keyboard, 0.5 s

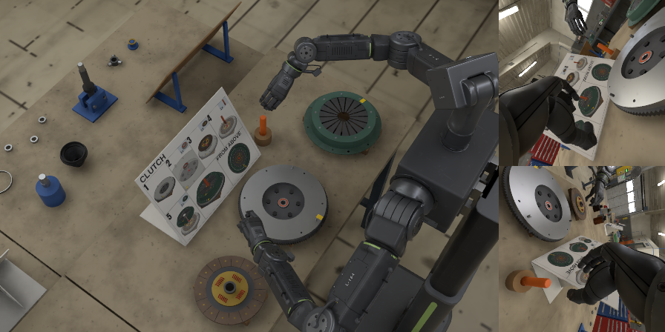R 43 1524 1198, -45 88 15, -33 -1 -94, 40, tips 13 13 104, 18 66 105, 3 65 105, -10 66 102, -23 68 91. L -34 1611 789, -40 84 36, 11 44 -89, 28, tips 13 -12 90, 13 -67 92, 5 -37 62, -8 -34 56, -18 -33 50. Base. Camera 1752, -2 85 53, 100 2 0

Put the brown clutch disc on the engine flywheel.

R> d1 f44 s1 e1 L> a26 f33 s109 k21 e14 j1
